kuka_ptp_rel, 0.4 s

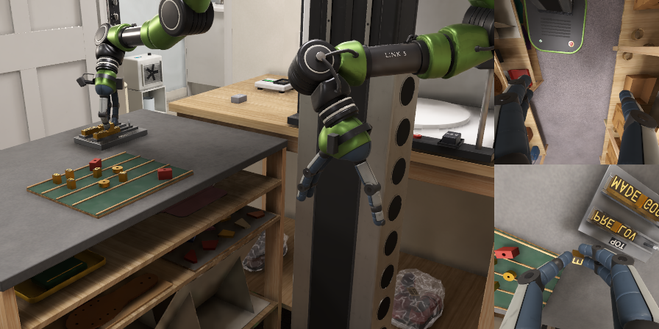R joints 92 16 65 31 -104 49, 124 -660 90, 1 -6 -100, -77 -63 3, 10, tips 0 -14 145, 12 11 145, -12 15 147. L joints -35 -32 118 -34 -109 -60, 224 188 139, 0 0 -100, 0 100 0, 126, tips 0 75 145, 12 -74 147, -12 -74 147. Torso joints 838. Base. Camera 955 643 533, -69 -63 -36, -68 74 0

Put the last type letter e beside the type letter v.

R: PTP_REL {A1 8.13, A2 -3.33, A3 3.09, A4 11.79, A5 24.76, A6 27.97}
R: GRIP(0.0)
